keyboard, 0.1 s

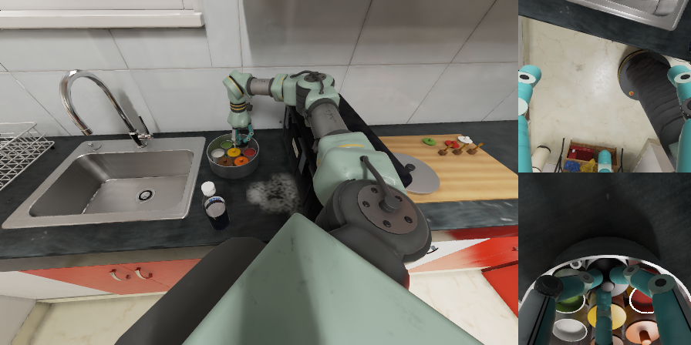R -79 480 622, 0 100 0, 55 0 -83, 13, tips 0 -11 145, 14 7 145, -15 7 145. L -497 111 110, 0 100 0, 67 0 74, 142, tips 0 82 147, 71 -41 147, -71 -41 147. Base. Head -48 48. Camera 545, 0 75 67, 100 0 0

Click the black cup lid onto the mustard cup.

R> z12 thumb 0 -3 0 index 2 1 0 middle -2 2 0
